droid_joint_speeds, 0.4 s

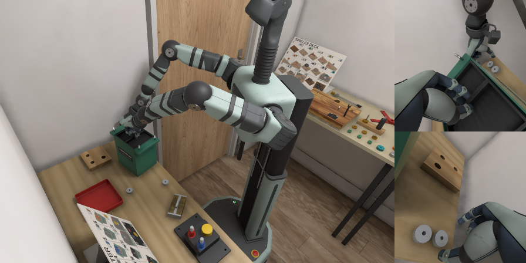R joints 110 23 3 86 -6 11 -27, 585 -310 51, 0 0 -100, 100 6 0, 36, tips 12 6 104, 12 72 106, 5 37 62, -8 34 55. L joints 119 -11 37 81 8 -6 -35, 544 -123 185, 3 -2 -100, -62 78 -3, 5, tips 12 -30 104, 21 -47 105, 5 -47 106, -9 -36 47. Torso joints 829. Base. Camera 522 793 974, -21 -73 -65, -97 23 6

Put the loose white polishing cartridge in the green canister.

[0.00, 0.00, 0.00, 0.00, 0.00, 0.00, 0.00, 0.55, 0.000, 0.000, 0.000, 0.000, 0.000, 0.000, 0.000, 0.000, 0.000, 0.000, 0.000, 0.000, 0.07, 0.00, 0.03, -0.07, 0.04, -0.21, 0.04, 0.89, 0.000, 0.005, 0.001, 0.000, -0.010, 0.001, 0.000, -0.009, 0.001, 0.000, 0.000, 0.000, 0.000, 0.000, 0.000, 0.000]
